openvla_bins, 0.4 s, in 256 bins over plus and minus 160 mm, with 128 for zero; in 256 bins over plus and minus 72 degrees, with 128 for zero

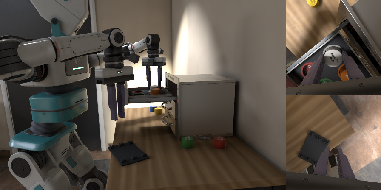R -86 71 717, 4 98 20, -67 18 -72, 22. L 65 -47 1177, 4 98 20, 90 5 -43, 51. Base. Camera 417, -4 -98 -20

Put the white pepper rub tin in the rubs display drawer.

128 128 128 128 128 128 44 128 131 129 128 128 128 127 128 128 128
